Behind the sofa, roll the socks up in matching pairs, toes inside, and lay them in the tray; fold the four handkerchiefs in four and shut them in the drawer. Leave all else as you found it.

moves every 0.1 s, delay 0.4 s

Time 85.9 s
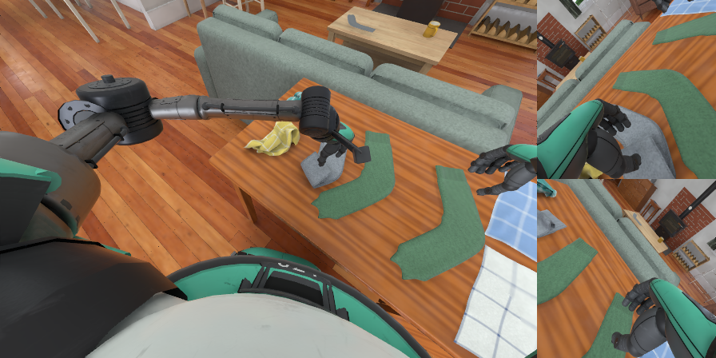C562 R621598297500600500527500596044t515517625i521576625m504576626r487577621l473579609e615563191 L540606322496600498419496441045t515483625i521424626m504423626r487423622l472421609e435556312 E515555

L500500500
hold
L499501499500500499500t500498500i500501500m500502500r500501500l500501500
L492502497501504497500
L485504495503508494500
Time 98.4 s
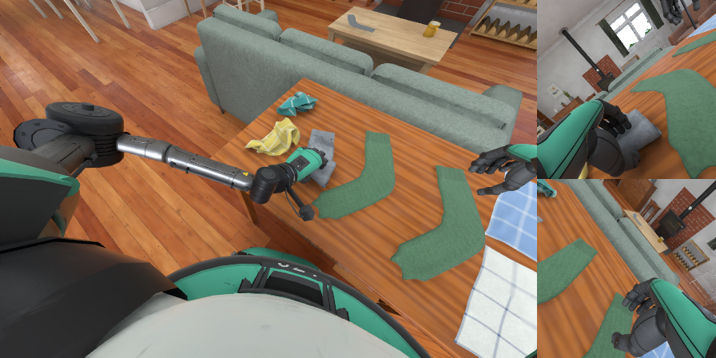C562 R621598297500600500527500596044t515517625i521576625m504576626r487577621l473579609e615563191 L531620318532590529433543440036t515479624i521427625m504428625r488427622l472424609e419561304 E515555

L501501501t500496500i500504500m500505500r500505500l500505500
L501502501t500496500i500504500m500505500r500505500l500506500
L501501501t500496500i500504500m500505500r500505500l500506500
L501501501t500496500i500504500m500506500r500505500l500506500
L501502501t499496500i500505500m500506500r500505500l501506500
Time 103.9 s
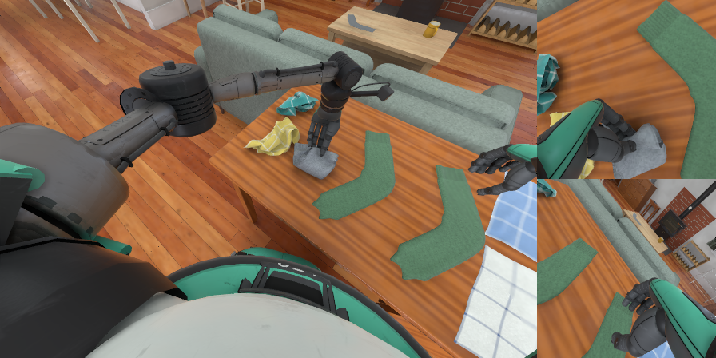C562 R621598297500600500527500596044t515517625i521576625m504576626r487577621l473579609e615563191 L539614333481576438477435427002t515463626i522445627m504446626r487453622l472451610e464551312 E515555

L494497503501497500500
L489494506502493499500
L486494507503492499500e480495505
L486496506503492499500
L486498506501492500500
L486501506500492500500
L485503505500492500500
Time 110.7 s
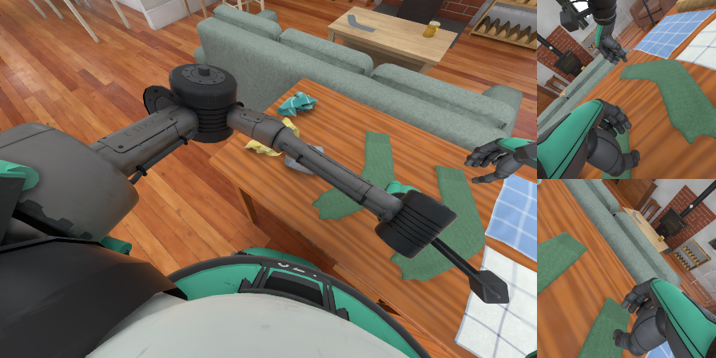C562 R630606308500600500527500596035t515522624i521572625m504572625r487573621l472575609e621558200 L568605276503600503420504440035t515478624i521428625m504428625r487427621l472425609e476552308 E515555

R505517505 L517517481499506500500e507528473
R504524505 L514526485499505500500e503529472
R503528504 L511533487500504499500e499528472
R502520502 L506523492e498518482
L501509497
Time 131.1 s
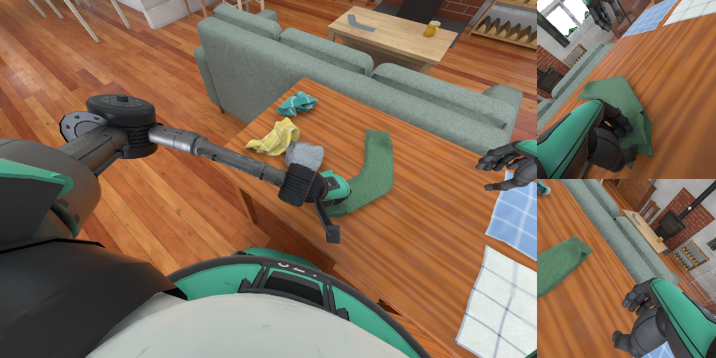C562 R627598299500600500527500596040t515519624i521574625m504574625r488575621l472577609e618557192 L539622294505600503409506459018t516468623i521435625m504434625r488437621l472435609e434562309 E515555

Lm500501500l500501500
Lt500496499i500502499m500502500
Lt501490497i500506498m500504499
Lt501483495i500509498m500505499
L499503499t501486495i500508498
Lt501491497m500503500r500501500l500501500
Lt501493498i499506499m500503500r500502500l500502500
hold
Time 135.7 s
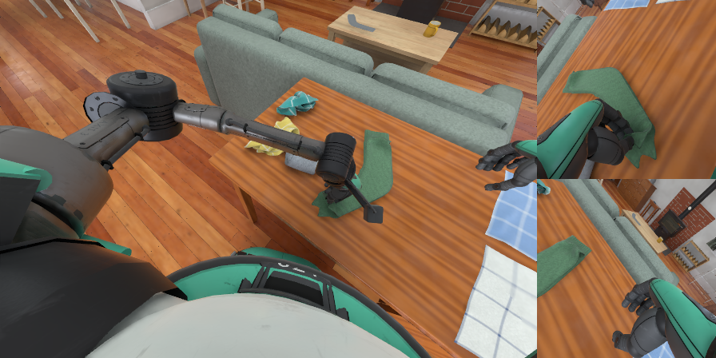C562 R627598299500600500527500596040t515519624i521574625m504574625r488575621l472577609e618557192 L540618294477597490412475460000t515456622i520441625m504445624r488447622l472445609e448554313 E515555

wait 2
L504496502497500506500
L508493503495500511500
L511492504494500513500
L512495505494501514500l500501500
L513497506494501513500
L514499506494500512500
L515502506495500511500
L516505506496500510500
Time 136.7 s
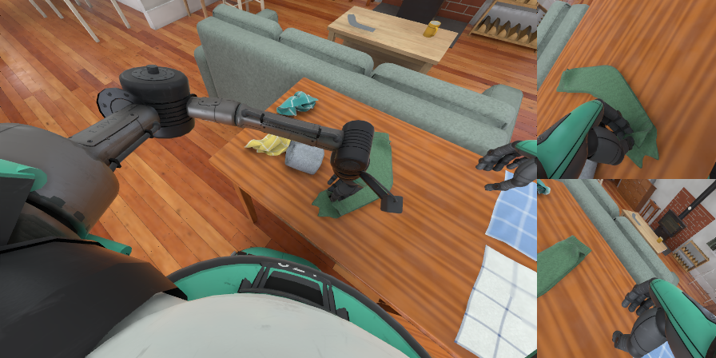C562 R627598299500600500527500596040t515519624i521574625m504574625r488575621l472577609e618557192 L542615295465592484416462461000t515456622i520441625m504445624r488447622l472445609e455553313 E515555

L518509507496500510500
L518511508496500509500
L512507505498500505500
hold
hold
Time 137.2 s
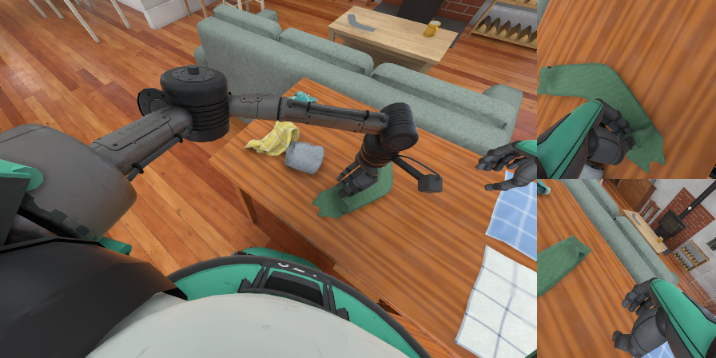C562 R627598299500600500527500596040t515519624i521574625m504574625r488575621l472577609e618557192 L549615298446580475427441467000t515456622i520441625m504445624r488447622l472446609e473551309 E515555

hold
hold
hold
hold
hold
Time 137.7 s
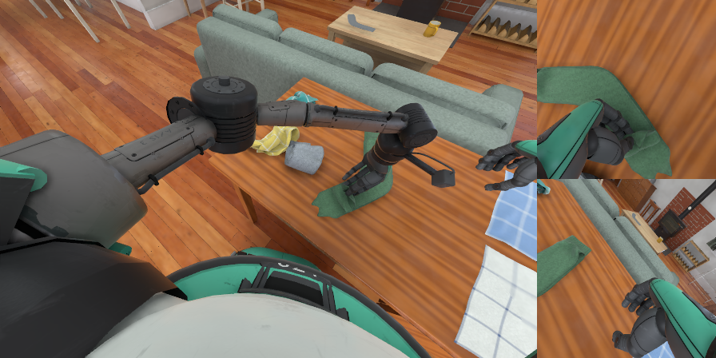C562 R627598299500600500527500596040t515519624i521574625m504574625r488575621l472577609e618557192 L554618300439574472432433470000t515456622i520441625m504445624r488447622l472446609e483552304 E515555

hold
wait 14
L502500501503500494500t503480490i501515494m500505498r500499500l500498500
L505499502507500487500t501494497i501506498m500498500r499493500l499493500e480507508
L504498502508500483500t500512502i501496500m500490501r500489500l500488500
L502497501507500483500t499518502i500492500m500488501r500492499
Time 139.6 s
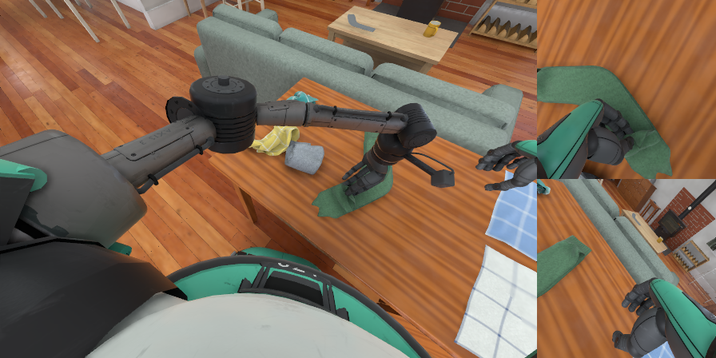C562 R627598299500600500527500596040t515519624i521574625m504574625r488575621l472577609e618557192 L554618300440575472432434469000t515456622i520441625m504445624r488447622l472446609e482552305 E515555

L501498501506500486500t499520503i500490501m500489502r500491500l500492500
L502499501504500490500t500511502i500494501m500495501l501495500
L503499501503500493500t500503501
L503499500502500494500
L502499501502500495500r500499500l500499500
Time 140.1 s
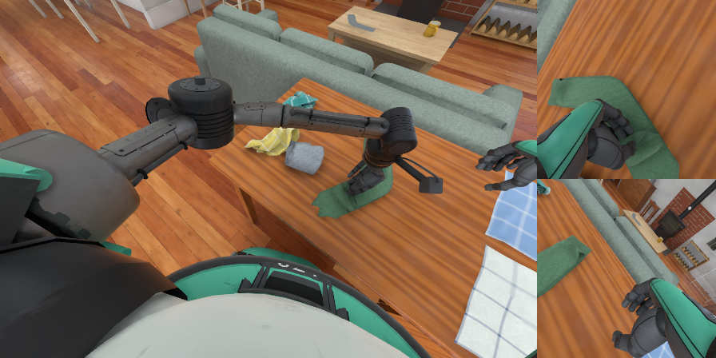C562 R627598299500600500527500596040t515519624i521574625m504574625r488575621l472577609e618557192 L556618301460590482418456463017t515468623i521436625m504435625r488438621l472434609e473555308 E515555

L502500501
L502500501
hold
L501499500
hold
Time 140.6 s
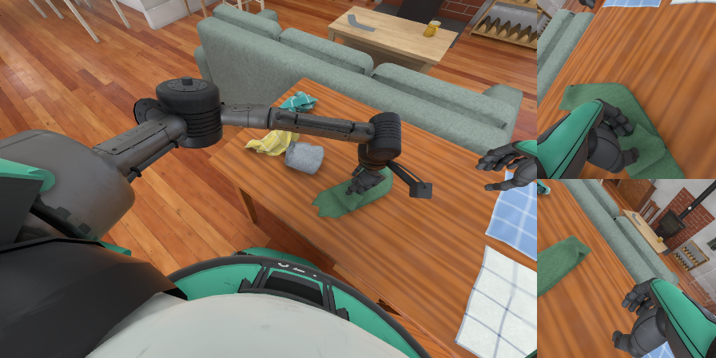C562 R627598299500600500527500596040t515519624i521574625m504574625r488575621l472577609e618557192 L558618302471595487414468461027t515474625i521432626m504432626r487432621l473430609e467556310 E515555

hold
hold
L496489498501500498500
L492479497502500495500
L489479496503500492500
L486485495504500491500
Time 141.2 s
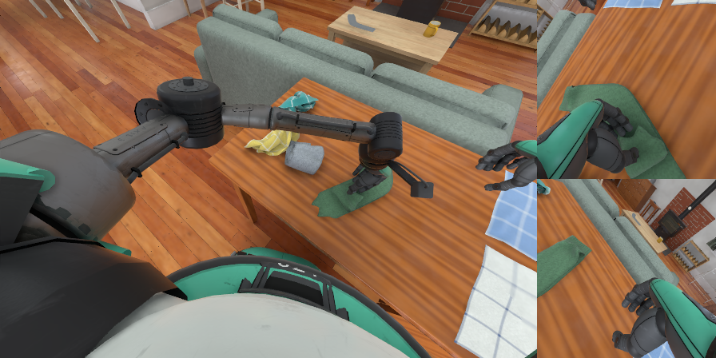C562 R627598299500600500527500596040t515519624i521574625m504574625r488575621l472577609e618557192 L559618302471595487414468461027t515474625i521432626m504432626r487432621l472430609e467556310 E515555

L482490492505500490500
L479493490505500489500
L475496488505500488500
L473497488504500489500e460504498
L482498492502500493500e474501498
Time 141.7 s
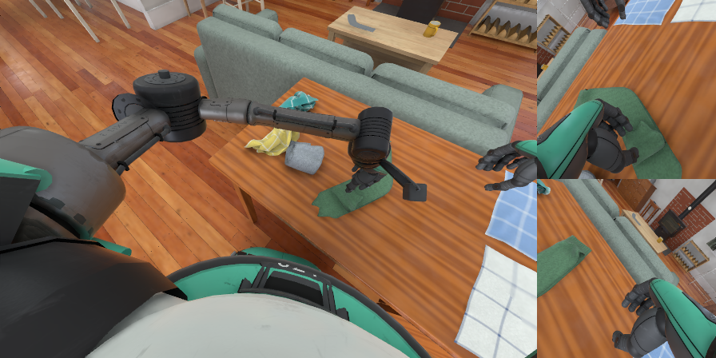C562 R627598299500600500527500596040t515519624i521574625m504574625r488575621l472577609e618557192 L555610301481598491411479460027t515474625i521432626m504432626r487432621l472430609e459554312 E515555

hold
hold
hold
L500500500
L498500500 B500500499
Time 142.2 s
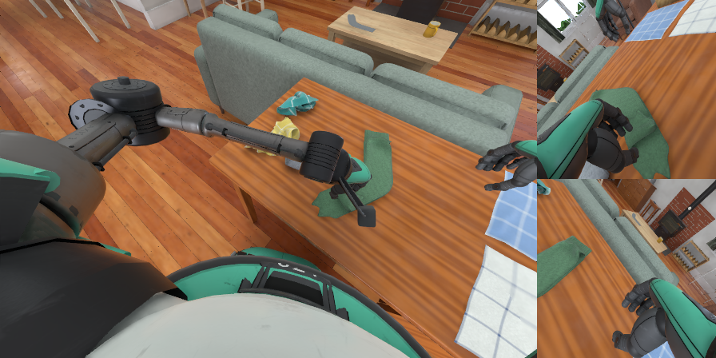C562 R627598299500600500527500596040t515519624i521574625m504574625r488575621l472577609e619557192 L544608296500600500409500459027t515474625i521432626m504432626r487432621l472430609e441556312 E515555

L497500501 B500500497
L497499502500499500500 B500500494
L496499503500498500500 B500500492
L495500503500498500500 B500500490
L493500504501497500500 B500500488
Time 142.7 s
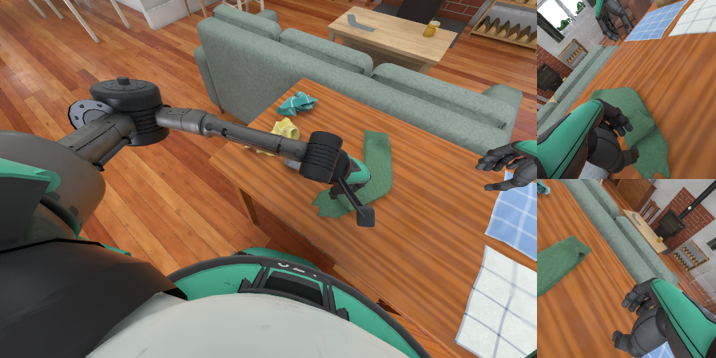C562 R627598299500600500527500596040t515519624i521574625m504574625r488575621l472577609e619557192 L544608296499600499409499459027t515474625i521432626m504432626r487432621l472430609e440556312 E515555

L492500504501497500500 B500500486
L491500504500497500500 B500500484
L490500505500497500500 B500500482
L489499506500496500500 B500500480
L488499506500496500500 B500500479
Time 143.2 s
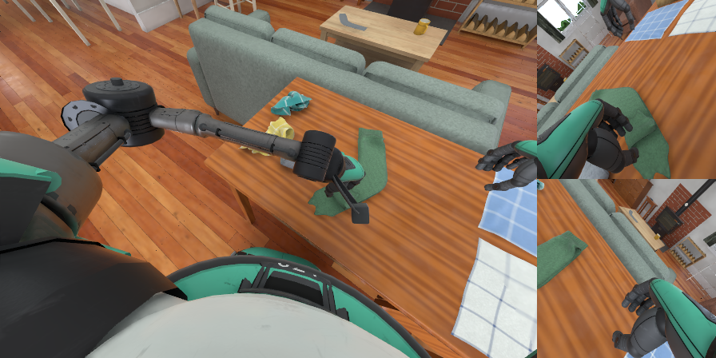C562 R627598299500600500527500596040t515519624i521574625m504574625r488575621l472577609e619557192 L541608298500600500411500455027t515474625i521432626m504432626r487432621l472430609e437556311 E515555

L487500506500495500500 B500500478
L487500505500495500500 B500500477
L487500505500495501500 B500500476
L486500506500495501500 B500500476
L486500505500496500500e487495498 B500500476
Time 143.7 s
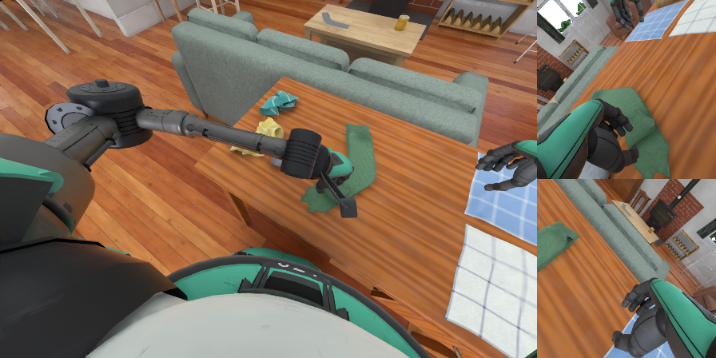C562 R627598299500600500527500596040t515519624i521574625m504574625r488575621l472577609e619557193 L535608301500600500414500449027t515474625i521432626m504432626r487432621l472430609e431556310 E515555

L486500505500496500500 B500500476
L486500505500495500500 B500500476
L486499504500495500500 B500500476
L486500504500495500500 B500500477
L487500504500496500500 B500500478
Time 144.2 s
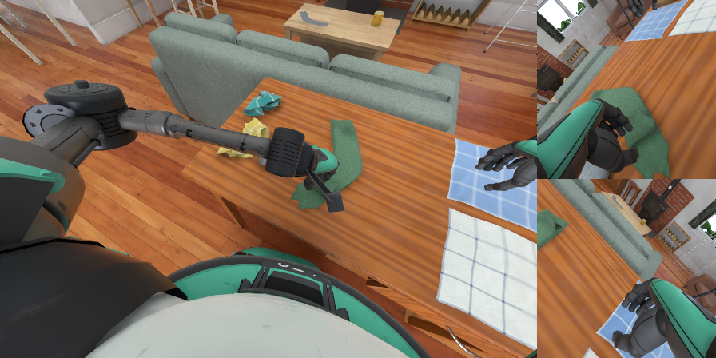C562 R627598299500600500527500596040t515519624i521574625m504574625r488575621l472577609e619557193 L528608304500600500419500442027t515474625i521432626m504432626r487432621l472430609e424555309 E515555

L487500504500496500500 B500500479
L488499503500496500500 B500500480
L489500502500496500500 B500500482
L490500502500497501500 B500500484
L491500502499497501500 B500500485
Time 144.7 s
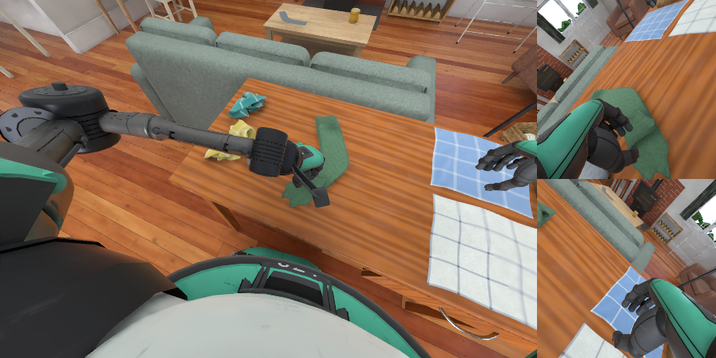C562 R627598299500600500527500596040t515519624i521574625m504574625r488575621l472577609e618557192 L521608306500600500423500436027t515474625i521432626m504432626r487432621l472430609e418555307 E515555

L493499502 B500500487
L494500501500498500500 B500500490
L495500500 B500500492
L496500500500499500500 B500500494
hold
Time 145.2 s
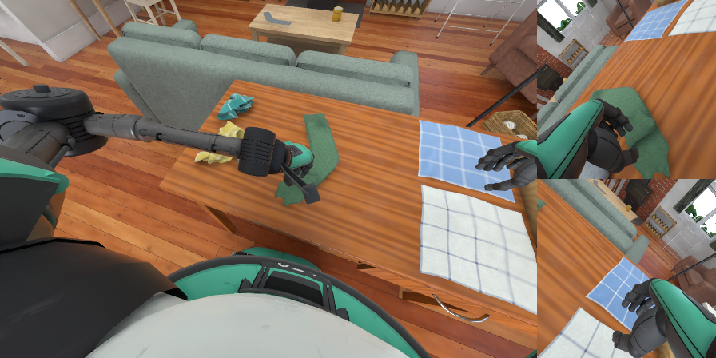C562 R627598299500600500527500596040t515519624i521574625m504574625r488575621l472577609e618557192 L516608307499600500428499431027t515474625i521432626m504432626r487432621l472430609e413554305 E515555

B500500499
hold
hold
L494507495
L488515491
L488520491500499499500
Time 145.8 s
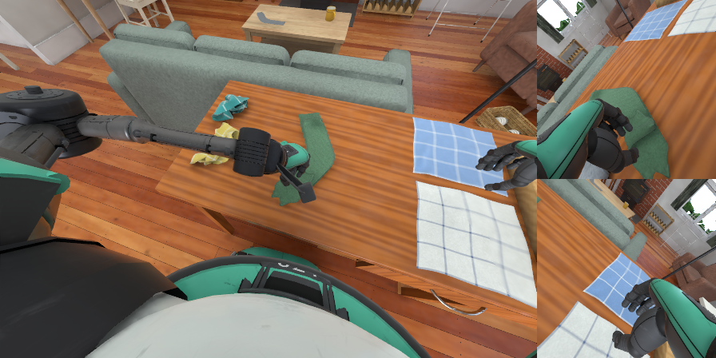C562 R627598299500600500527500596040t515519624i521574625m504574625r488575621l472577609e618557192 L513608307499600499429499429027t515474625i521432626m504432626r487432621l472430609e411554303 E515555

L491521494
L495523496
L498523498
L499514498
L499505499
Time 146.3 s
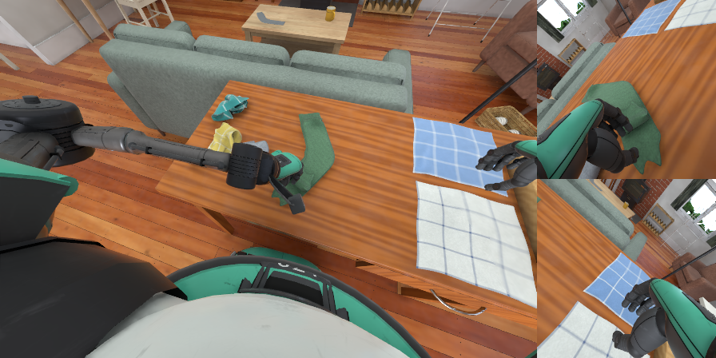C562 R627598299500600500527500596040t515519624i521574625m504574625r488575621l472577609e619557192 L510614304500600500430500429027t515474625i521432626m504432626r487432621l472430609e408556301 E515555

hold
hold
L500500500
L500501500
L500503500
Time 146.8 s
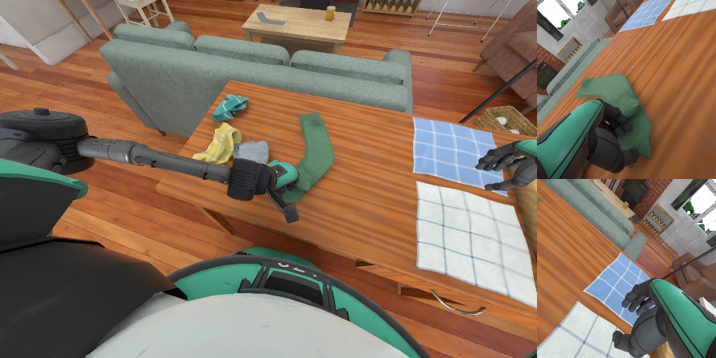C562 R627598299500600500527500596040t515519624i521574625m504574625r488575621l472577609e618557192 L508622303500600500430500429027t515474625i521432626m504432626r487432621l472430609e407559298 E515555

L500503500
L500503500
hold
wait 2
Li500499500
Lt500494500i500505500m500505500r500505500l500505500
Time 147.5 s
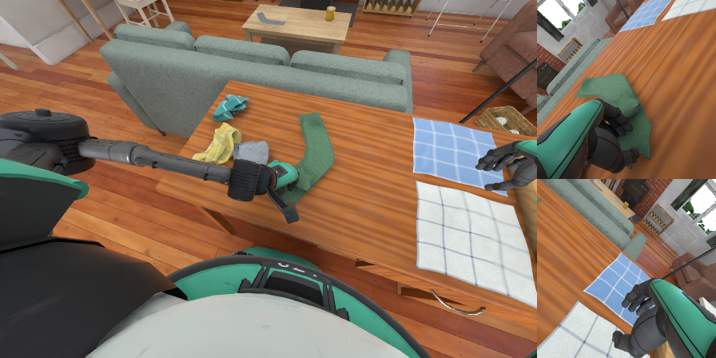C562 R627598299500600500527500596040t515519624i521574625m504574625r488575621l472577609e618557192 L509623304500600500430500429026t515474625i521433625m504433625r487432621l472430609e407560298 E515555

hold
L499503499t500494500i500505500r500505500l500505500
Lt500494500i500506500m500505500r500505500l500506500
Lt500495500i500506500m500505500r500505500l500506500
Lt500494500i500506500r500505500l500506500
Lt500494500i500506500m500505500r500505500l500506500
Lt500494499i500506499m500505500r500505500l500506500
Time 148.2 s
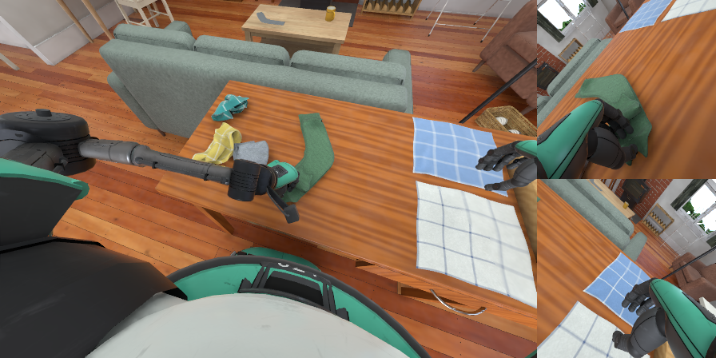C562 R627598299500600500527500596040t515519624i521574625m504574625r488575621l472577609e618557192 L509623304501600500430501429015t515468625i521437626m504438625r487437621l472435609e407560298 E515555

Lt500494499i500507499m500505500r500505500l500506500
Lt500493499i500507499m500505500r500505500l501506500
Lt500495500i500502500m500505500r500505500l501505500
Lt500497499m500506500r500505500
Lm500506500r500504500
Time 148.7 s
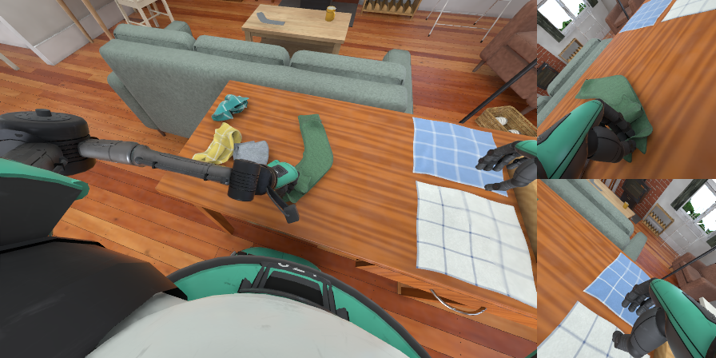C562 R627598299500600500527500596040t515519624i521574625m504574625r488575621l472577609e618557192 L509623304501600500430501429001t515461625i521445626m504445625r487445622l472445610e407560298 E515555

L499503499t501484494i499510497m501503498
Lt503471488i498516494m501505496
Lt504462482i498521491m501507495
hold
hold
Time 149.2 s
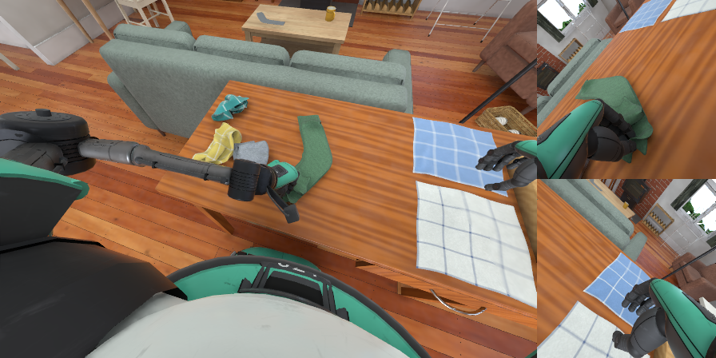C562 R627598299500600500527500596040t515519624i521574625m504574625r488575621l472577609e618557192 L509622304501600500430501429000t515463626i521446626m504451626r487452622l473451610e407560298 E515555

hold
Lt505464482
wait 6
L502494503496499505500
L503488505491499511500
L505485506488500513500m501509495
L506487506488500512500
L507489507488500512500
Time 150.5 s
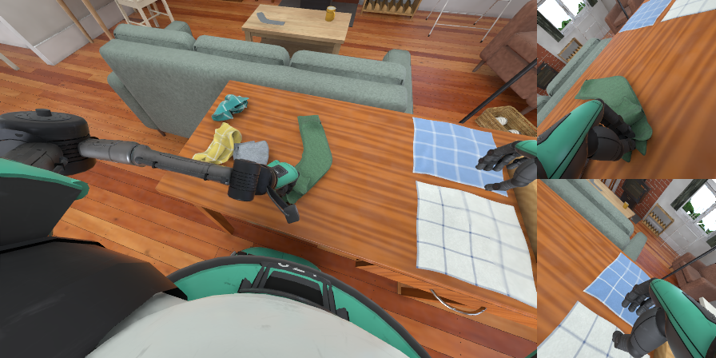C562 R627598299500600500527500596040t515519624i521574625m504574625r488575621l472577609e618557192 L509622303500600499430499429000t514460625i520447626m504449625r487453622l473451610e407560298 E515555

L507491507488500512500
L508493508488500512500
L508496508489500511500
L506498505493500507500
L502499502
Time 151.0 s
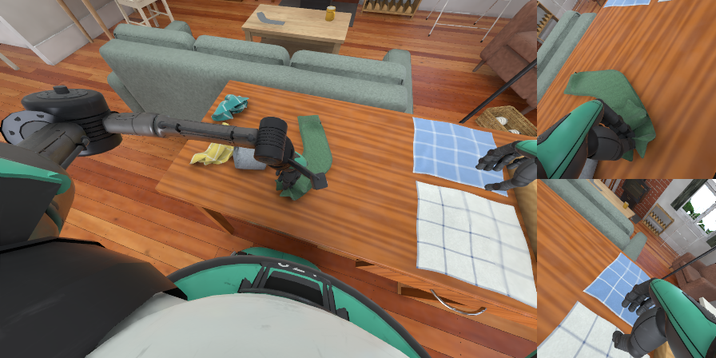C562 R627598299500600500527500596040t515519624i521574625m504574625r488575621l472577609e618557192 L511616306480596480434472431000t515459625i520447626m505449625r487453622l473451610e418556306 E515555

hold
hold
hold
hold
hold
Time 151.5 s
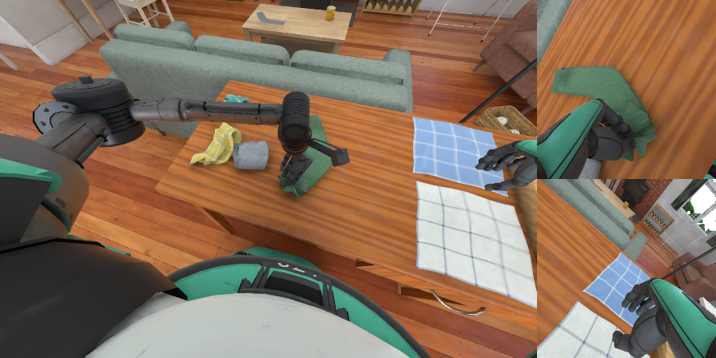C562 R627598299500600500527500596040t515519624i521574625m504574625r488575621l472577609e618557192 L513614308467588466439452437000t515459625i520447626m505449625r487453622l473451610e428555310 E515555

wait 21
L504499503496500504500
L507498507492501508500
L510499510490501510500e528495507
L510500510490500510500
L511501510490500509500
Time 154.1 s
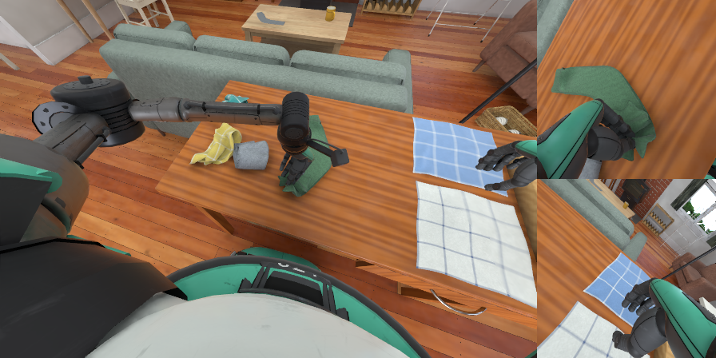C562 R627598299500600500527500596040t515519624i521574625m504574625r488575621l472577609e618557192 L513614308467588466439453436000t515459625i520447626m505449625r487453622l473451610e428555311 E515555

L511502511490500509500
L512506512491500509500
L512509512492500509500
L508507507495501506500
L503502502
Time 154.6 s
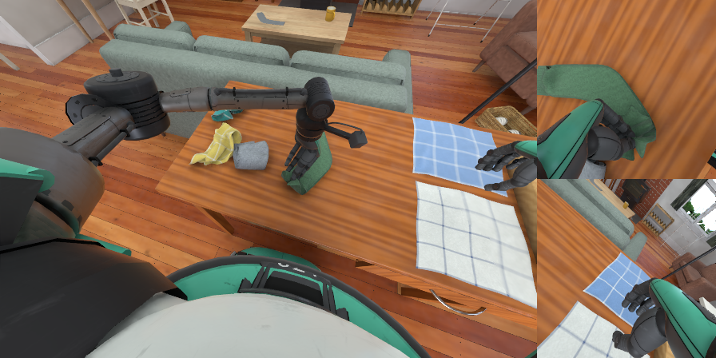C562 R627598299500600500527500596040t515519624i521574625m504574625r488575621l472577609e618557192 L517614312454576454447435445000t515459625i520447626m505449625r487453622l473451610e442554313 E515555

hold
hold
hold
hold
L501500501503499496500
